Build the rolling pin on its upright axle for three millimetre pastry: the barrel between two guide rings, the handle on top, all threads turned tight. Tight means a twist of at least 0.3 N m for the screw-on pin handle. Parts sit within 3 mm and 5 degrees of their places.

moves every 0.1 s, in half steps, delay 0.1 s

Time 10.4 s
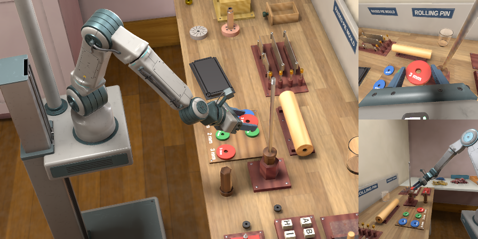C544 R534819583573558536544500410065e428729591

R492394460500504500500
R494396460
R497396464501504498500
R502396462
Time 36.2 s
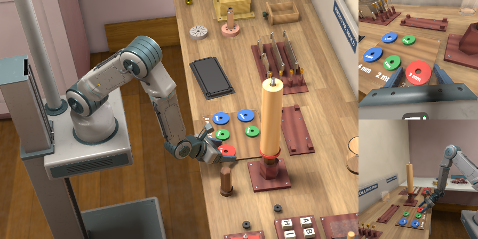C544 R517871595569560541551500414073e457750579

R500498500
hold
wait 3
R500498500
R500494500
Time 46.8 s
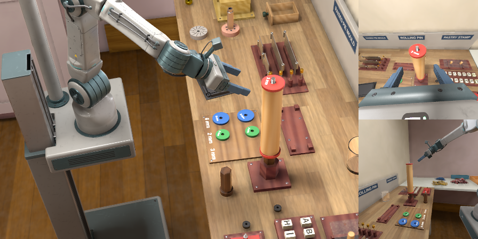C544 R529765563578559519524500403079e417714608

R475500496 B513500500
R473500495 B514500500
R472500494 B515500500
R469500495 B516500500
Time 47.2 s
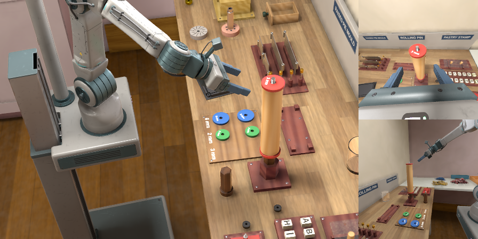C544 R529765563578559519524500403079e420714611

R469500495 B516500500
R467500494 B517500500
R465500493 B517500500
R467500494 B517500500
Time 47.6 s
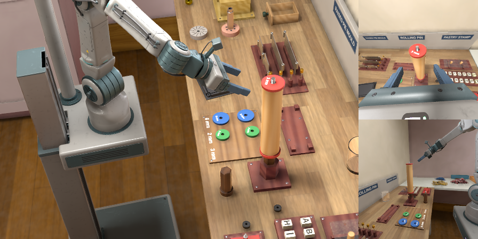C544 R529765562578559519523500403079e423713614

R467500494 B517500500
R465500493 B518500500
R467500494 B517500500
R469500495 B517500500
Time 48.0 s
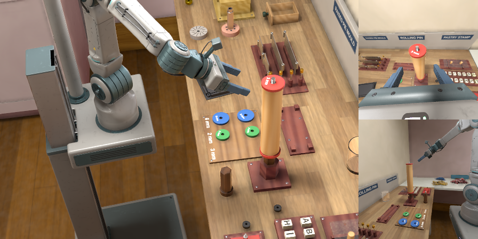C544 R529765563578559519524500403079e428713618

R467500494 B516500501
R469500495 B516500501
R473500495 B515500500
R473500495 B514500500
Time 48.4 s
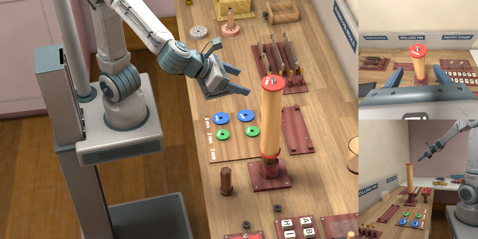C544 R529765563578559519524500403079e432713621

R473500495 B513500500
R476500494 B512500500
R480500496 B511500500
R483500498 B509500500
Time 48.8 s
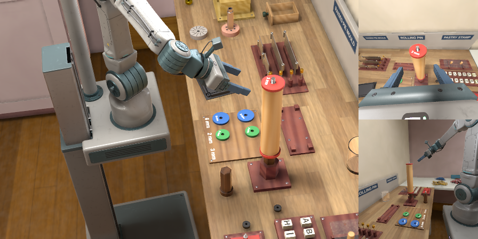C544 R529765563578559519524500403079e435713623

R484500496 B508500500
R486500497 B507500500
R490500497 B505500500
R494500499 B504500500
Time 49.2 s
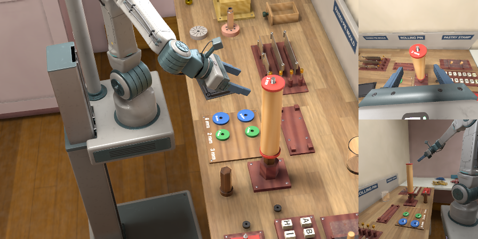C544 R529765563578560519524500403079e437713624

hold
hold
hold
hold
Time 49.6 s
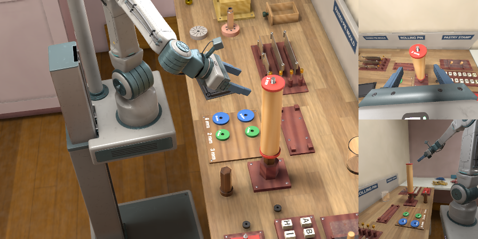C544 R529766563578560519524500403079e437713625

R498506499499498502474
R498514499495494504500
R496526498494490508500
R495538497490486510500
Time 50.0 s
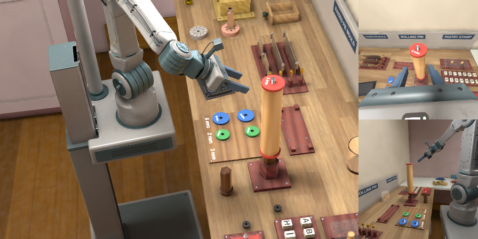C544 R529767563576561520526498404053e438713623

R491552495485480515500
R487562495483476518500
R487570495482474520500
R486576492481472522500
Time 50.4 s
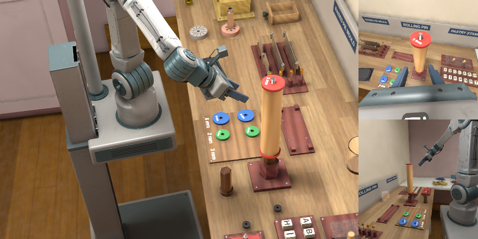C544 R527779562566572524541492409053e443713619

R486580492480472521500
R484584491480472521500
R484586491481472522500
R483588489481474522500
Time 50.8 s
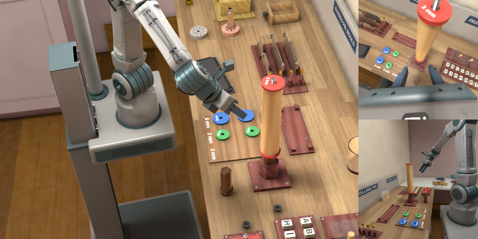C544 R524796560549584524560488421053e450714613

R483590489480474521500
R482588488480472521500
R483584489481472519500
R484582487482474520500
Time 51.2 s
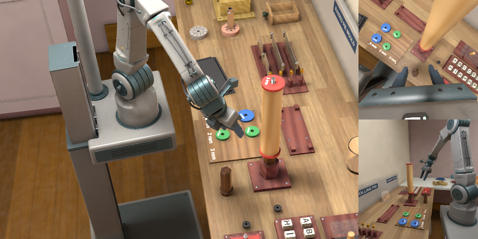C544 R520814558531593520576488436053e457716607

R484578487480474521500
R483574489480472521500
R485568490480474521500
R486562488482476520500
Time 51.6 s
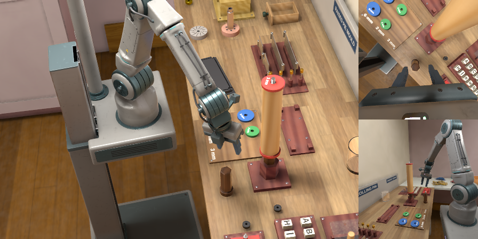C544 R517831555514598511588493454053e466719602

R488552489484478517500
R491542491488482514500
R494528494491488509500
R495518497494492506500
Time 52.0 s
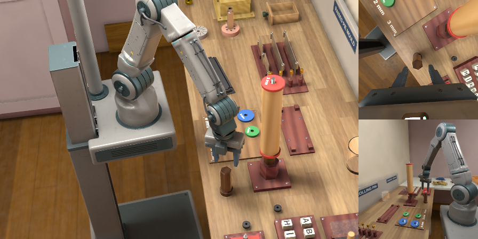C544 R515841553502600502595499468053e472722600

R496510498496496503500
hold
hold
hold
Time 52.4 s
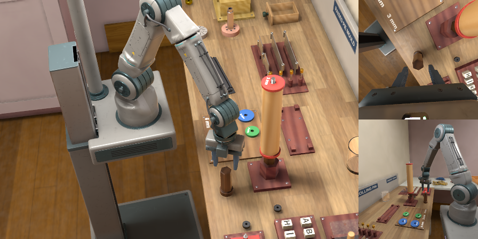C544 R514843553500600500596500470053e473722600

R500506500
R500514500500498500500
R500530500
R500540500500496500500e517514477
R499548502e520518472
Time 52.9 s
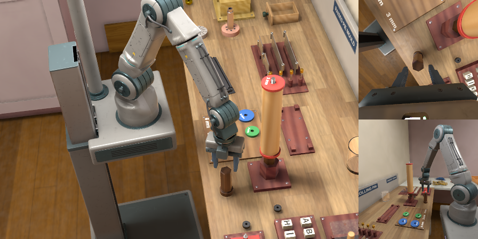C544 R514847553500600500596500471053e476724597

R500548500
R500542500
R500532500
R500518500
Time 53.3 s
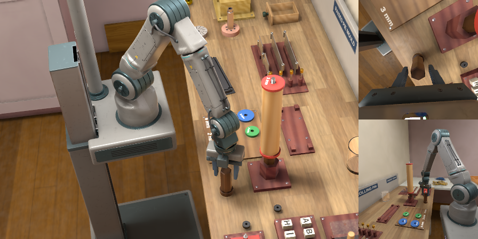C544 R514856553500600500596500473053e480728593

R500508500
R500502500
hold
hold
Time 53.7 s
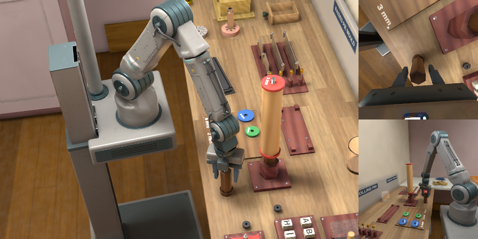C544 R514858553500600500596500472053e481728592

R500500500500500500460
R500500500500500500460
R500500500500500500465
hold
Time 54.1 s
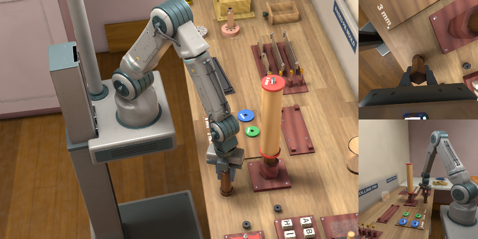C544 R514858553500600500596500472031e481728592

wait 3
R500498500
R500492500
R500480500500498500500
R497464501
R496444500500494500500
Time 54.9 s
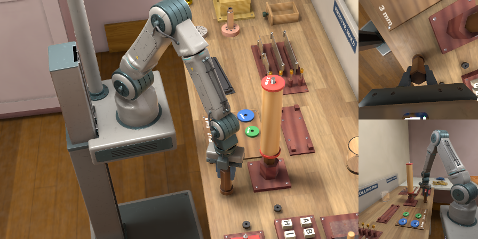C544 R514854553500600500596500473031e478726594

R493426501500490500500
R491410500500486500500
R490398502500482500500
R496392503502478501500
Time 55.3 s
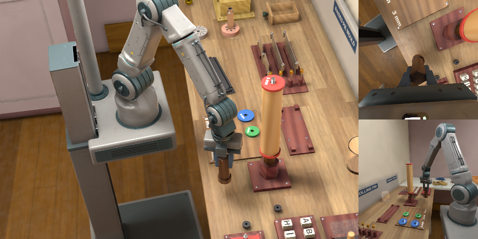C544 R512836553501600500598499483031e468720602

R502390505502474501500
R511390506500470500500
R517390507499468502500
R523390508499466502500
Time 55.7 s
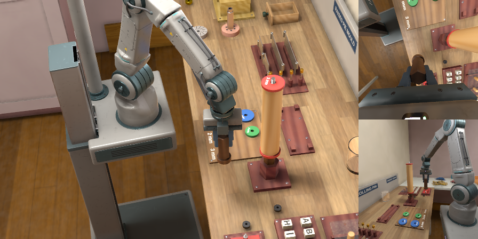C544 R514813554500600500600500504031e458716610

R528390508500464500500
R529390509502462501500
R531392510502462501500
R533392511500462500500
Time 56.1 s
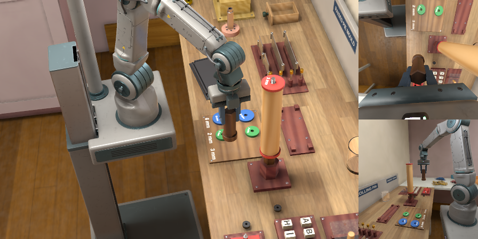C544 R520790556500600500595500530031e455715613

R531392510500462500500
R529392509500462500500
R531392510500462500500
R533394511500462500500
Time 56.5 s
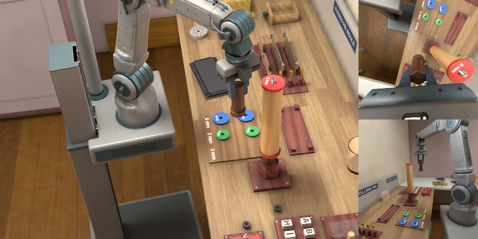C544 R526767558500600500583500555031e457715612

R533396511500462500500
R539408512502462501500
R546426516502464501500
R558454520500466500500
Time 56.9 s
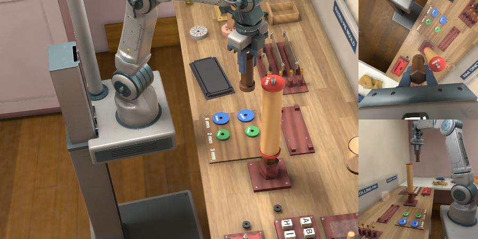C544 R534747561500600500565500576031e466718608

R565476523500468500500
R564498525500474500500
R558512522501480498500
R543514516501486498500
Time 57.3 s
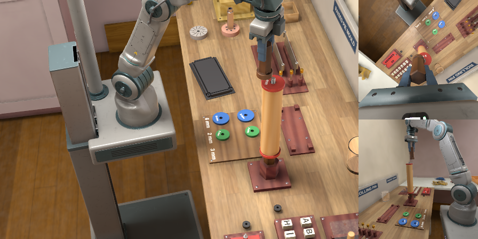C544 R547745566500600500549500587031e476722605

R527510512500492500500
R513506505500496500500
hold
hold
